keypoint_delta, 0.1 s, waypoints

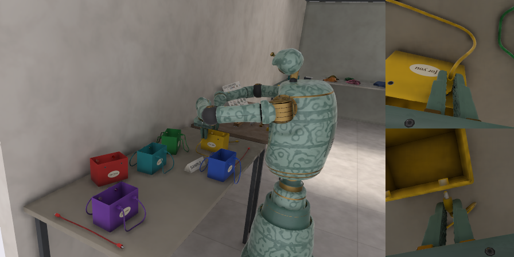R 179 590 1780, -8 99 -15, -87 0 49, 11. L 105 591 1649, 10 98 17, -87 0 50, 11. Base. Camera 688, 2 31 95, 100 -6 0

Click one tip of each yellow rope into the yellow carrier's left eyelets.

R500500499491499507509499497 L500499501508501494490501505 B500500500
